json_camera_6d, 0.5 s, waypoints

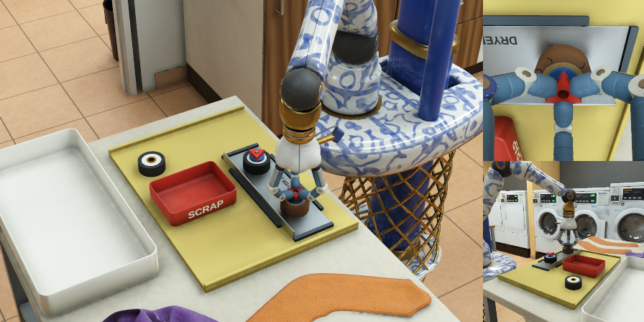R 106 66 1581, 0 77 64, 0 64 -77, 13, tips 0 -14 132, 13 7 133, -13 7 132. Camera 1107, 0 -78 -63
{"arm": {"position": [0.106, 0.066, 1.581], "rotation": [1.000, 0.001, -0.005, -0.004, 0.642, -0.767], "gripper": 0.013, "thumb": [0.000, -0.014, 0.132], "index": [0.013, 0.007, 0.133], "middle": [-0.013, 0.007, 0.132]}}

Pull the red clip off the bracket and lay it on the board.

{"arm": {"position": [0.105, 0.047, 1.573], "rotation": [1.000, 0.001, -0.002, -0.003, 0.635, -0.772], "gripper": 0.015, "thumb": [0.000, 0.009, 0.112], "index": [-0.017, -0.010, 0.098], "middle": [0.016, -0.009, 0.098]}}
